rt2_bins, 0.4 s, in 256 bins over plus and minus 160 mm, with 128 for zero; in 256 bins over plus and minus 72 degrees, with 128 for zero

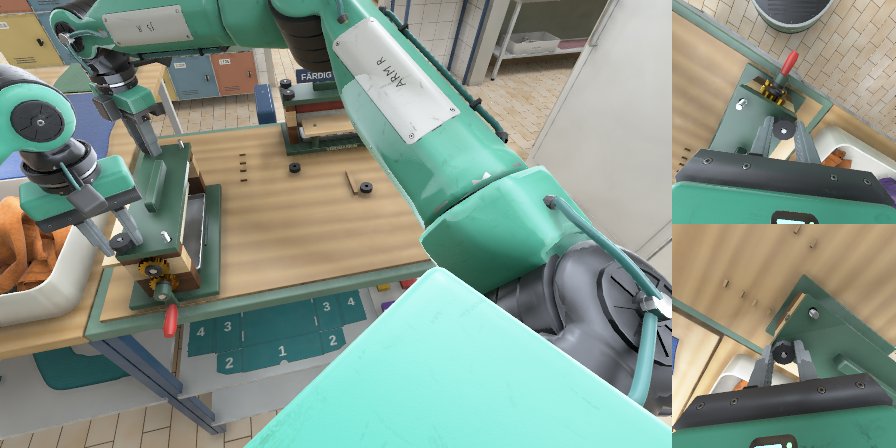R 769 -168 160, 0 0 -100, -97 -24 0, 28. L 554 -40 161, 1 0 -100, 16 99 0, 28. Base. Head -44 47. Camera 115 -55 534, 49 -47 -74, -69 -72 0

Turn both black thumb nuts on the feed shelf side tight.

0 128 128 128 128 128 42 166 129 129 128 128 128 41 166 128 128 128 128 128
